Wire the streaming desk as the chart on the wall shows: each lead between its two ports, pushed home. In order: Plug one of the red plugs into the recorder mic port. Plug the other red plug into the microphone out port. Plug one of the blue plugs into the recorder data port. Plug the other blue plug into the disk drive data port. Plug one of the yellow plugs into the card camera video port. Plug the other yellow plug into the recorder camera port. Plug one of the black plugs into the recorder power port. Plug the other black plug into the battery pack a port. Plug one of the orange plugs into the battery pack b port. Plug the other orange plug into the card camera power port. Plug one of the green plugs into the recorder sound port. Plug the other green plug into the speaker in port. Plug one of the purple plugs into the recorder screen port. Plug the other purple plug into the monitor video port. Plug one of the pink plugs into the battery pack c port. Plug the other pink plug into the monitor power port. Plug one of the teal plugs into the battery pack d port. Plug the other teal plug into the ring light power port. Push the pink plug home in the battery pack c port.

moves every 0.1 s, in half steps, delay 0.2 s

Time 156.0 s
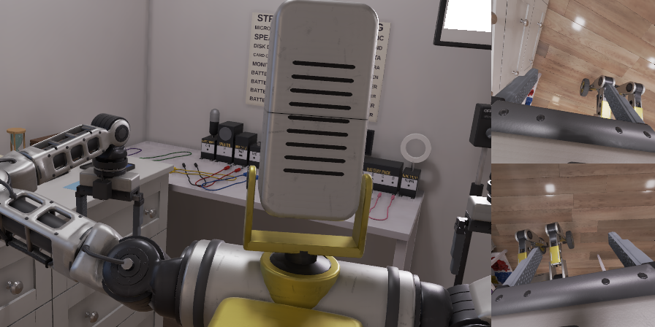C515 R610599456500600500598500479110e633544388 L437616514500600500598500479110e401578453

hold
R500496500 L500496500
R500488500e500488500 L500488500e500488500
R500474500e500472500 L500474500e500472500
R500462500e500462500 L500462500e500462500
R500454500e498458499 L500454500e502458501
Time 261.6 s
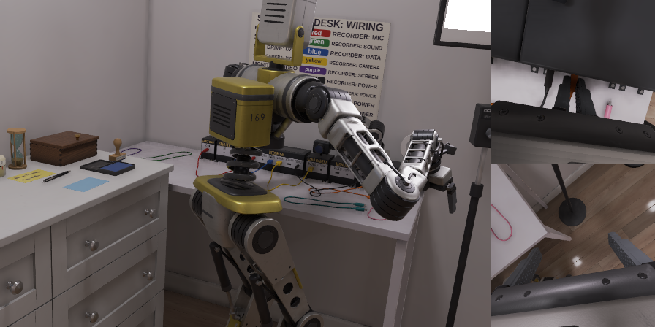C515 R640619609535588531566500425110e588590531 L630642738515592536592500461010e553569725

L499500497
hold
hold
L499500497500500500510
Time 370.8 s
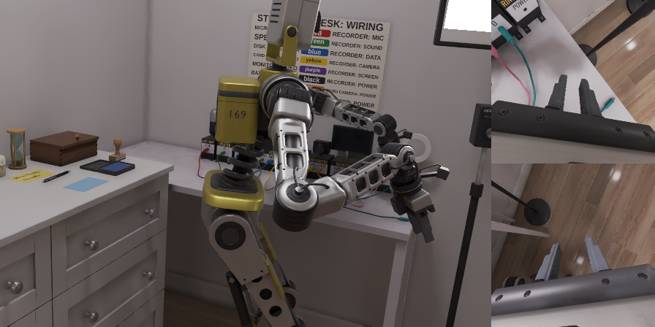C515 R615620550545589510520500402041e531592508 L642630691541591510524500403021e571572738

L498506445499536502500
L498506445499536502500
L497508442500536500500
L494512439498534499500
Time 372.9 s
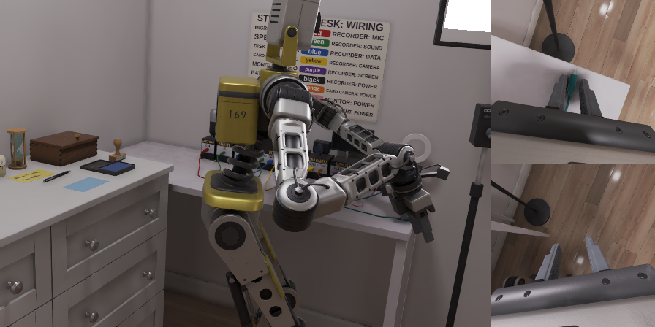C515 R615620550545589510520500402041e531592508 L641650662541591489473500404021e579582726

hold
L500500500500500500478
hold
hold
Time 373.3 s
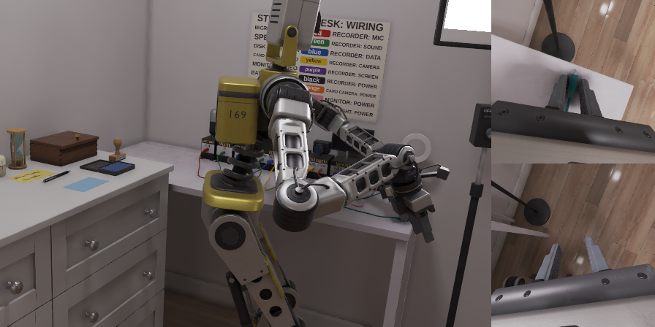C515 R615620550545589510520500402041e531592508 L641651662541591489473500404021e578583725

hold
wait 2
L473492507500498500500
L450482514500494500500
L462462513500482500500
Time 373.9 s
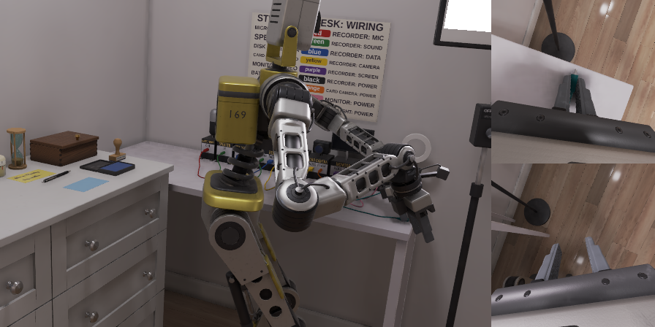C515 R615620550545589510520500402041e531592508 L640651662541591489473500404010e578583725

L487444506500470500500
L501440510500464500500e513480498
L509446519500464500500
L516464535500464500500
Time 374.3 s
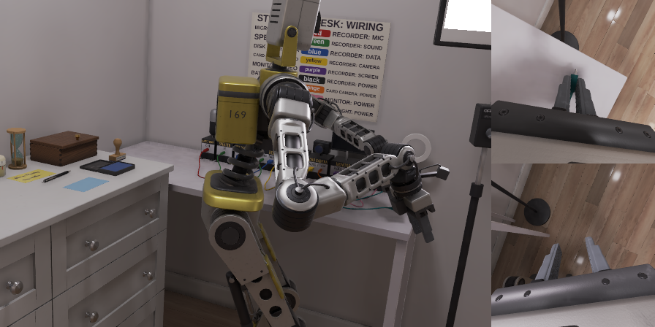C515 R615620550545589510520500402041e531592508 L633642664542590495489500401010e576581730

L522478545500464500500
L524486549500464500500
L524490549500464500500
L523494548502464501500
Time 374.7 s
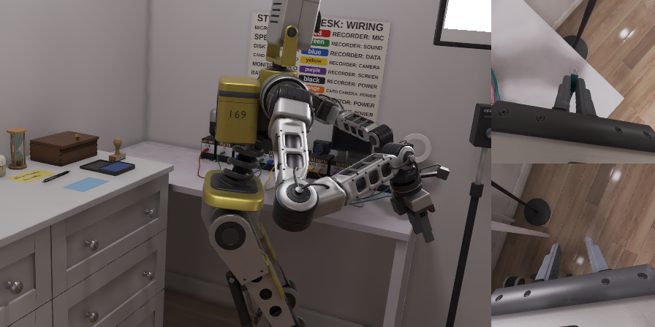C515 R615620550545589510520500402041e531592508 L637634672542591507516500401010e577578730

L523496548502464501500
L524496546500464500500
L525496548500464500500
L524498549500464500500
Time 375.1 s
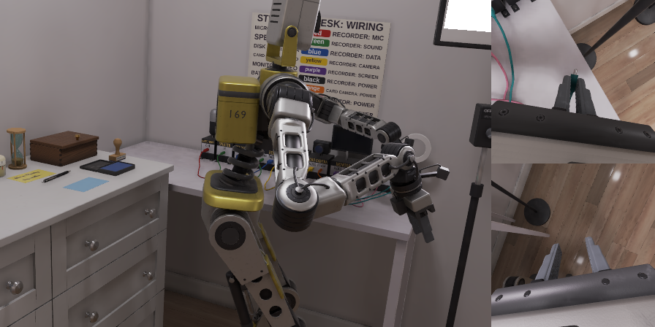C515 R615620550545589510520500402041e531592508 L642633683538591518543500410010e577578730

L523500548501464498500e509490496
L523500551501464498500e508494495
L523502551500464500500e508500491
L525506552500464500500e509500489
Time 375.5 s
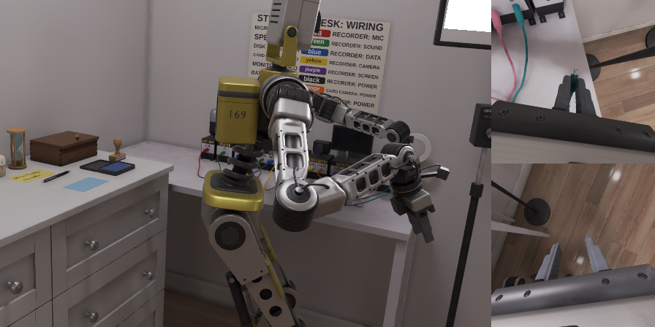C515 R615620550545589510520500402041e531592508 L648633694532590528566500425010e579577729

L527508553500466500500
L527512556500466500500
L526518557500466500500
L526524555501474498500
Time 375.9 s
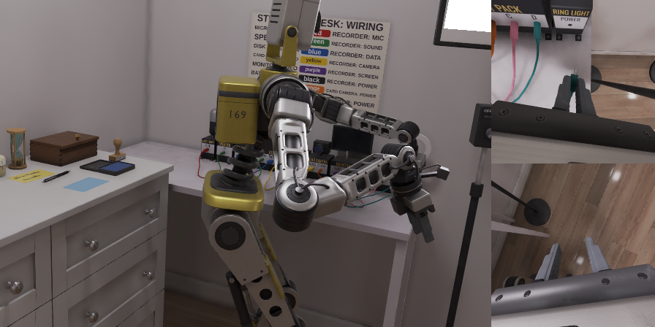C515 R615620550545589510520500402041e531592508 L653634705523591535584500445010e581577726

L522528550501484498500
L515526537
L512520523
L506512510
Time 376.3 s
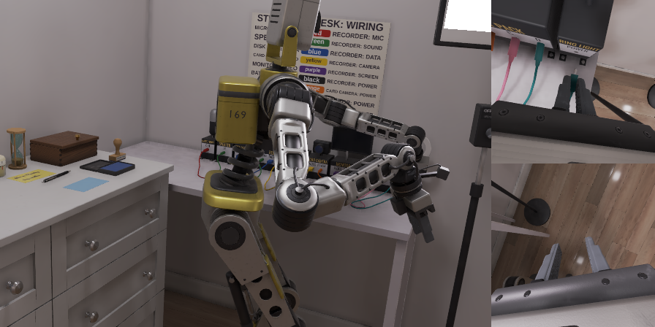C515 R615620550545589510520500402041e531592508 L658640717516591539592500461010e583578722

L501504503
hold
hold
L499500506
L498498511
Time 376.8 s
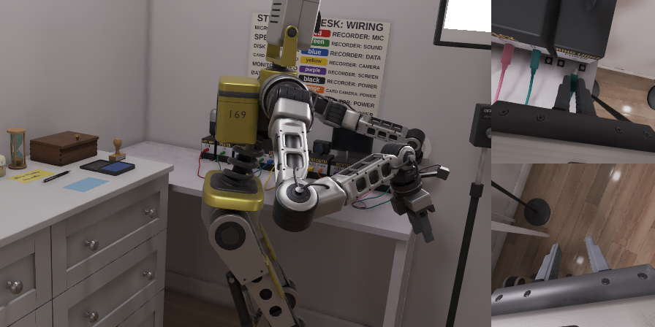C515 R615620550545589510520500402041e531592508 L660642719517591539592500460010e583579721

L499500513
L500500512500498500500
L501500510
L503500506
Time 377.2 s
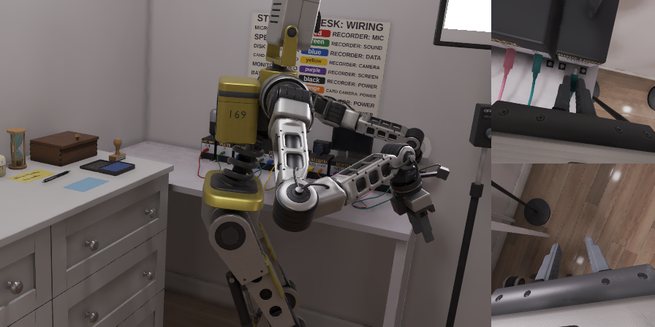C515 R615620550545589510520500402041e531592508 L659642721517591539592500460010e583579722

L505500508
L505500508
L504500509
L505500512
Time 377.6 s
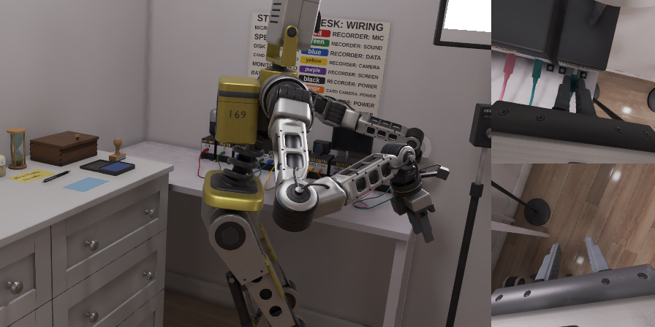C515 R615620550545589510520500402041e531592508 L660642723516591539592500461010e583579722

L505498515
L507498516
L506498517
L508500518
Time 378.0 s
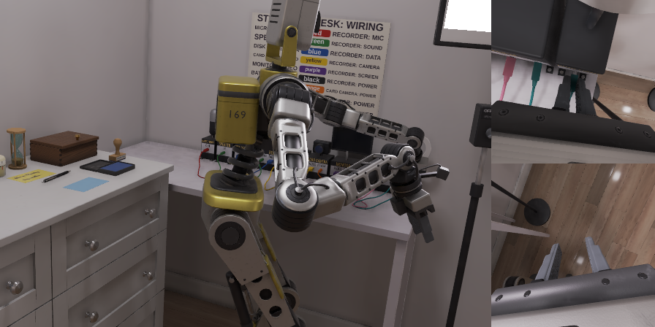C515 R615620549545589510520500402041e531592508 L660642724516591538592500461010e583578722

L508500521
L509500524
hold
hold
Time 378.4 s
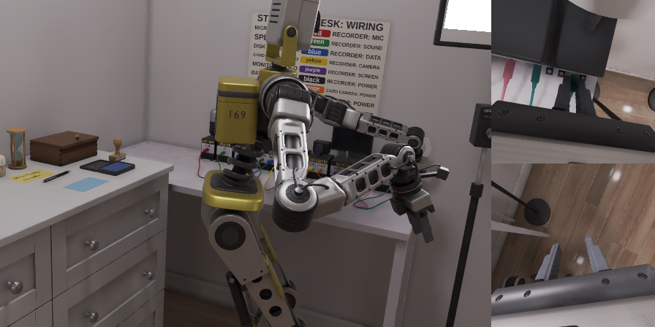C515 R615620549545589510520500402041e531592508 L661642725516591538592500461010e584578722

L503500511
L501500505
L500500500
L499500497
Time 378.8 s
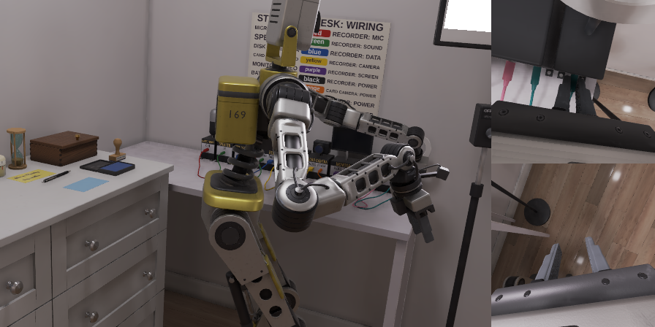C515 R615620549545589510520500402041e531592508 L661642725516591538592500461010e584578722

L498500496
hold
hold
L501500503
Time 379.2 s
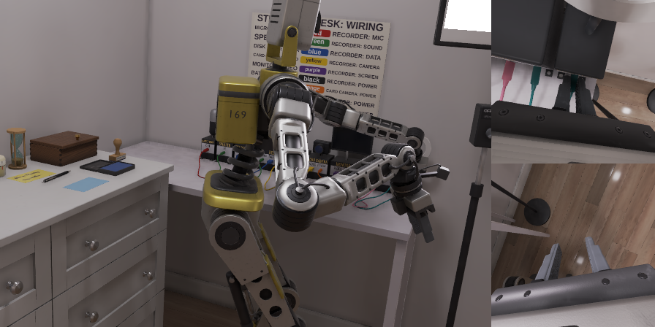C515 R615620550545589510520500402041e531592508 L661642725517591539592500461010e583579722

L503500506
L501500505
L501500503500500500510
L500500500500500500509
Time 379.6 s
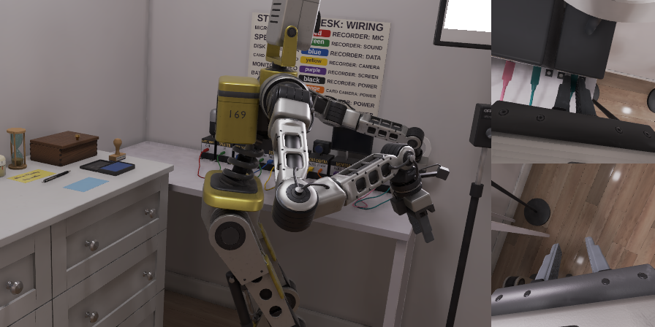C515 R615620549545589510520500402041e531592508 L661642725516591539592500461010e583578722

hold
hold
L499496497
L494474487500502500500e497486512
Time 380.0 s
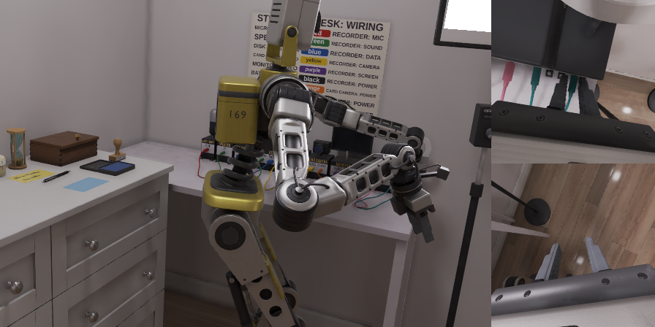C515 R615620550545589510520500402041e531592508 L661642725516591539592500461019e583578722

L489452475500508500521e493478524
L486446473501520498500
L482452475503530499500
L473462482502536501500
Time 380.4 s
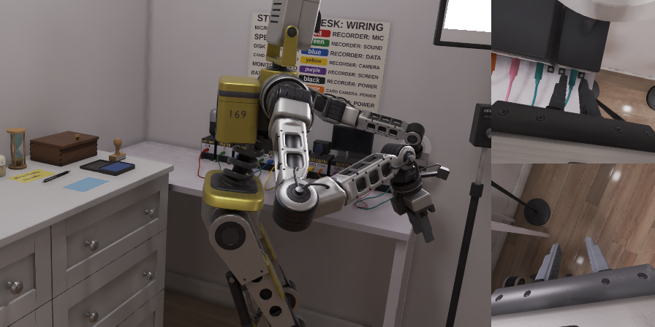C515 R615620550545589510520500402041e531592508 L660636722517591538591500458033e583576724

L463476485500538500500
L458486489500538500500
L457488491500538500500
L457490491500538500500
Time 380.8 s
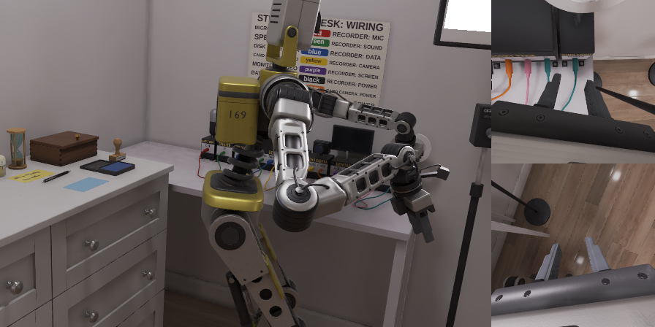C515 R615620550545589510520500402041e531592508 L654628718527590534577500437040e575573734

L458490489500536500500
L459492490500536500500
L458492492501538498500
L457492493501538498500
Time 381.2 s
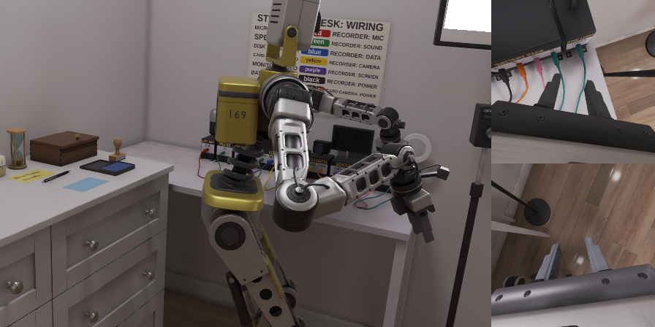C515 R615620550545589510520500402041e531592508 L644625716536590525556500417040e565571743

L456492492500538500500
L457492491500536500500
L457492491498536499500
L454492491498538499500
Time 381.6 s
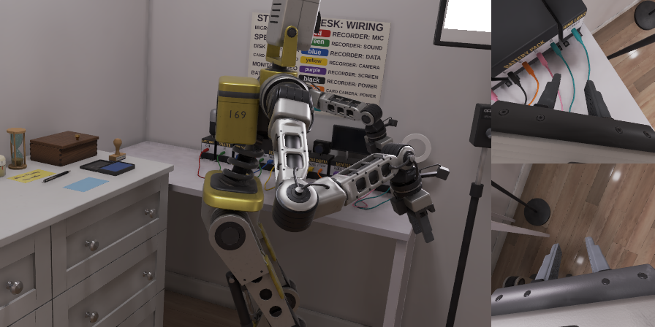C515 R615620550545589510520500402041e531592508 L635624714543589514530500405040e554567750

L451492492500538500500
L448490490501536498500
L443490487499534497500
L440490488498522499500
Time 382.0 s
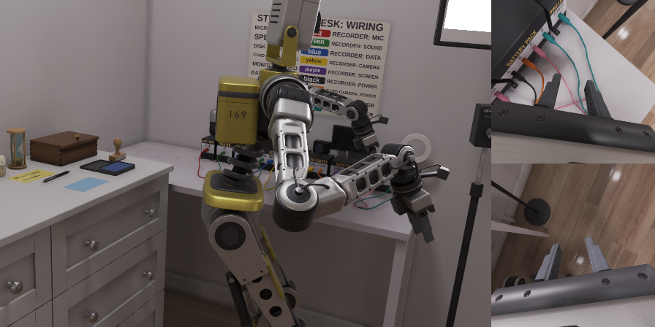C515 R615620550545589510520500402041e531592508 L625622712546589501502500400040e542561754

L443492490
L465496493
hold
L500500500
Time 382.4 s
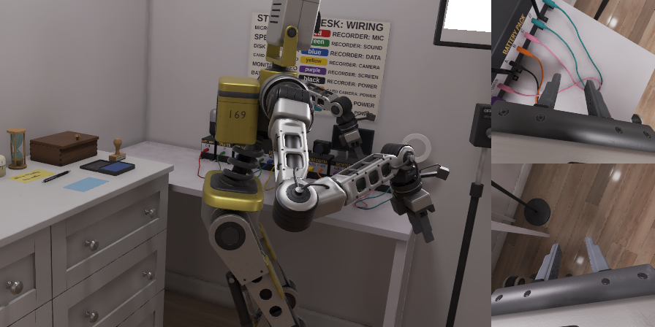C515 R615620550545589510520500402041e531592508 L612619709546588493485500401040e531555757

hold
L503502502502500501481
L520508514502498501500
L537516524500494500500
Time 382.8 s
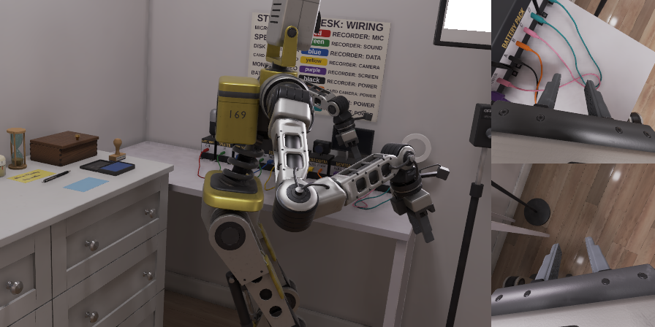C515 R615620550545589510520500402041e531592508 L610619709546588493486500401040e530554757

L535516523499482502500
L525510517499470502500
L520506514500464500500
L518508513502462501500
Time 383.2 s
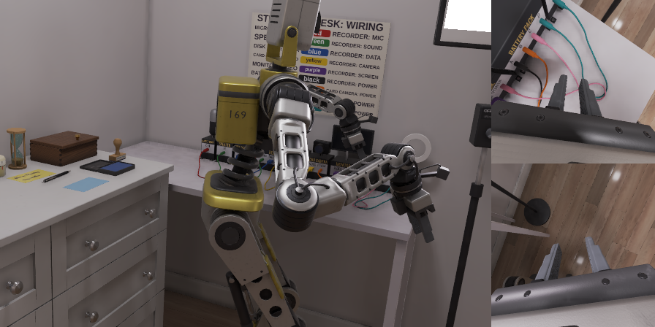C515 R615620550545589510520500402041e531592508 L617622713545589497495499400021e534557756

L516508512502464501500e532514493
L516508512500464500500e533510492
L516508512500464500500
L514508511499464502500
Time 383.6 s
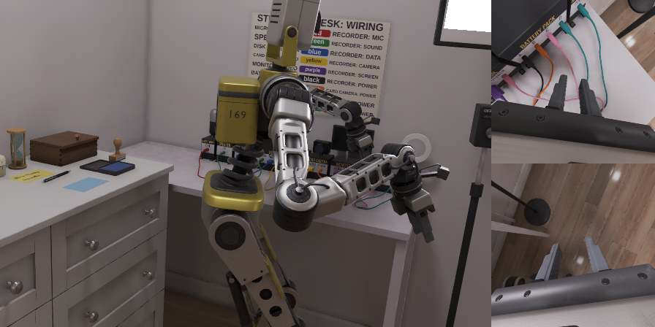C515 R615620550545589510520500402041e531592508 L621624716544589510523500403021e540561755

L515506509499464502500
L514506511502464501500
L514508511502464501500
L514508511499464502500
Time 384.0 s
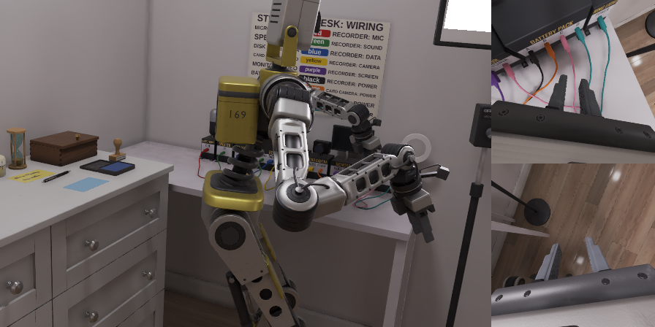C515 R615620550545589510520500402041e531592508 L624625718539590521549500413021e547564753

L514508511499464502500
L514508511499464502500
L514508511500464500500
L516508512500464500500
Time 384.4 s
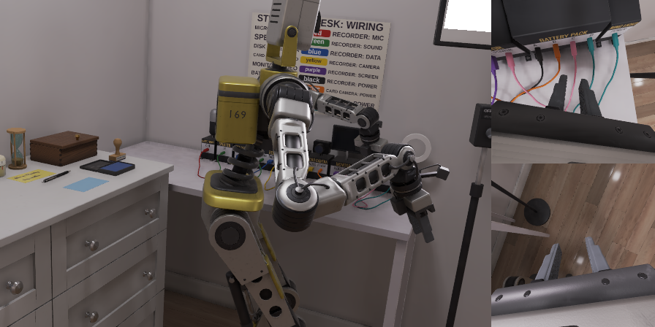C515 R615620550545589510520500402041e531592508 L627627721530590531571501429021e554568749

L516510512499464502500
L517512515499466502500
L523516520500474500500
L527520525500484500500
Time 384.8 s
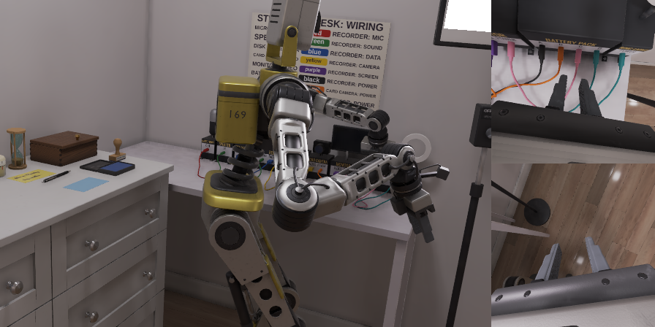C515 R615620550545589510520500402041e531592508 L631629724520591537587501452021e561571745

L522522525e511500493
L515518518
L507510511
hold
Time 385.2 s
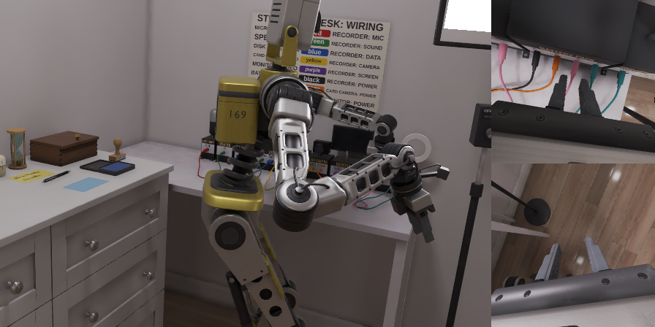C515 R615620550545589510520500402041e531592508 L636634729515591539592501461021e565573742

hold
hold
hold
L504514509499500497500
L509528517
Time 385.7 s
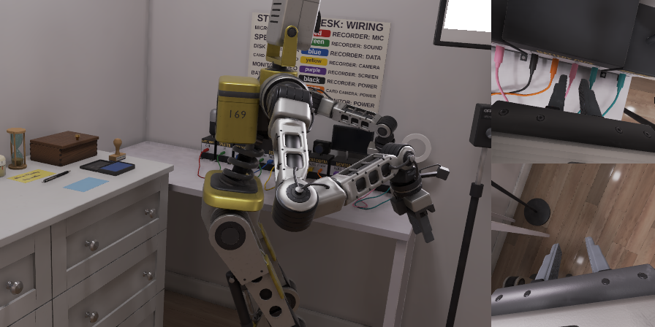C515 R615620550545589510520500402041e531592508 L636634730516591539592501461021e565573742

L507530516
L505524508
L502516504
L502512501
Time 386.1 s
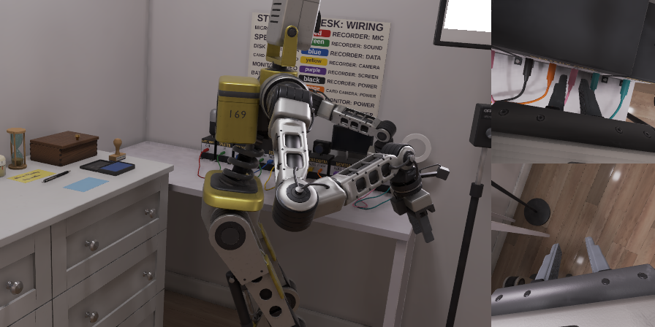C515 R615620550545589510520500402041e531592508 L638640732517591539592500461021e565574742

hold
L500502500
L500500500500498500479
hold
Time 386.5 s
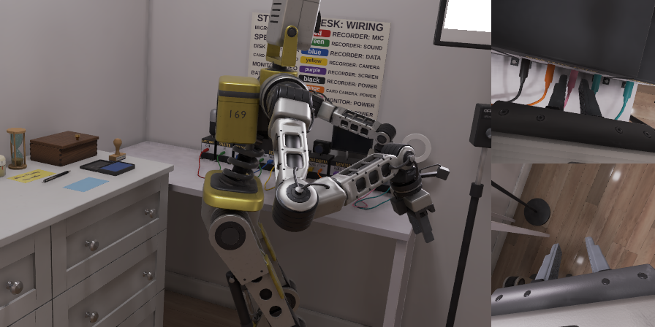C515 R615620550545589510520500402041e531592508 L638642733517591539592500461021e565576741

hold
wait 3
L502500504
L504498509
L506498513
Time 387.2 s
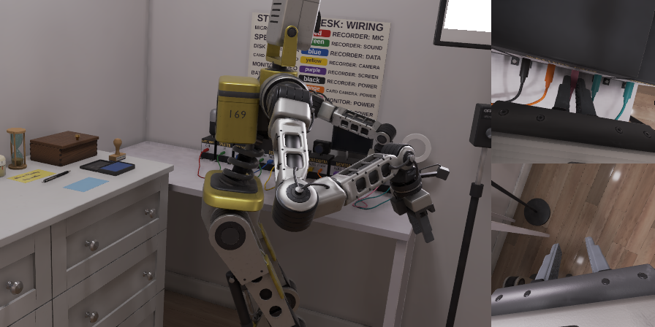C515 R615620550545589510520500402041e531592508 L638642733516591539592500461010e565576741

L508498518
hold
hold
L504500509
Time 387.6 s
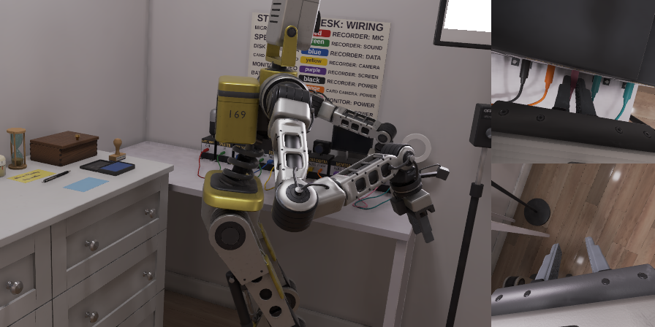C515 R615620549545589510520500402041e531592508 L638642733515591538592500461010e565575741

L502500504
L500500500
L498500496
hold
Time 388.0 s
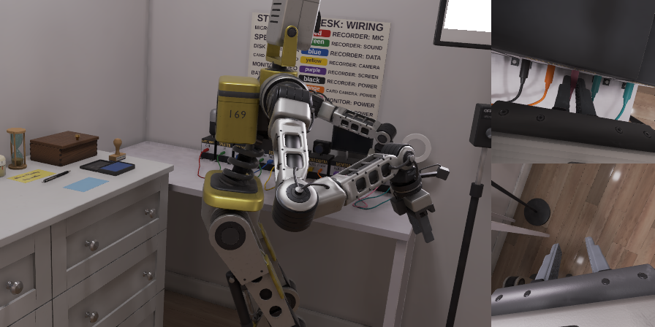C515 R615620550545589510520500402041e531592508 L638642733516591539592500461010e565576741

hold
L498500496500502500510
L499500495500502500509
hold
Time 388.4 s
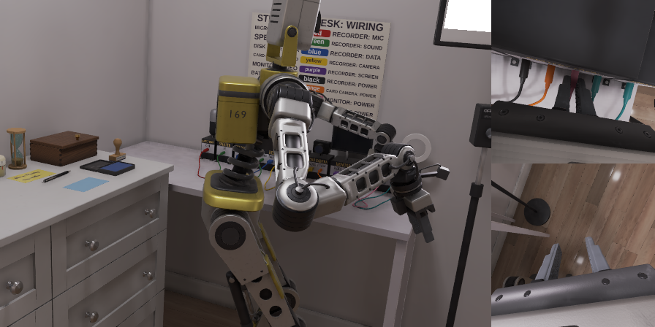C515 R615620550545589510520500402041e531592508 L638642733517590539592500461010e565576741

L500498500
L500496500
L494476490500502500500
L491454481500506500521
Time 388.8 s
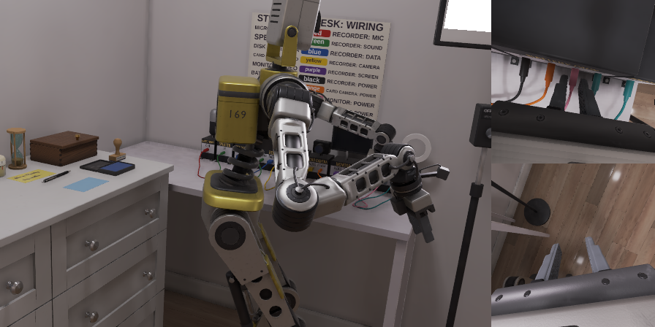C515 R615620550545589510520500402041e531592508 L638642732517590539592500461019e565576741

L491452481500518500500
L493464484500532500500
L492472486500538500500
L489474484501538498500
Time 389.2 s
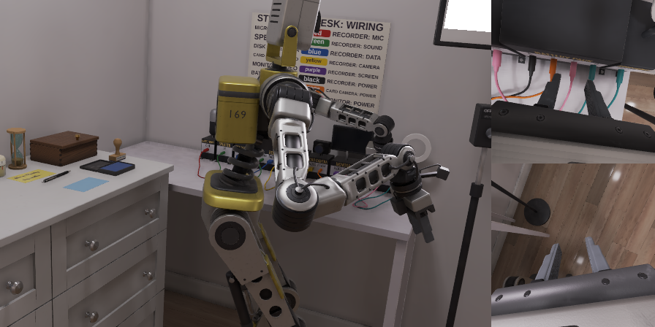C515 R615620550545589510520500402041e531592508 L636633729521590537587500451040e563573743

L485480482501536498500
L480486483500536500500
L480488483500538500500
L479490485501538498500
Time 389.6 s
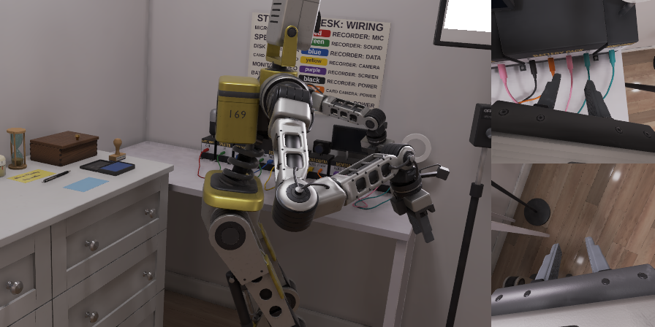C515 R615620550545589510520500402041e531592508 L633628725532590530570499429040e557569748

L479490485501538498500
L477490484500538500500
L480490483500536500500
L480492483501536498500
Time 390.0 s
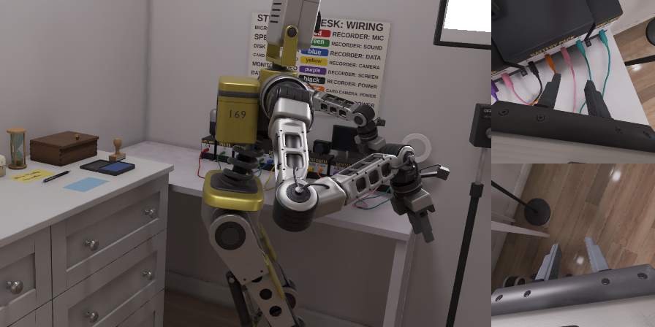C515 R615620550545589510520500402041e531592508 L628626722540589520546499411040e549566752

L477492484501538498500
L474492485500538500500
L475492483500536500500
L475492483501536498500
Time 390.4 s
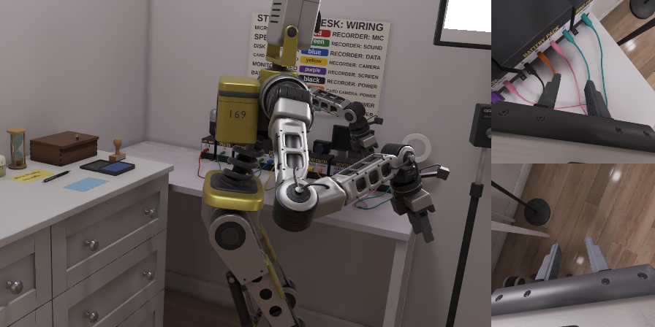C515 R615620550545589510520500402041e531592508 L623624718545589509520500402040e542562754

L472490481499538497500
L467490478498536499500
L459488471500522500500
L456486469
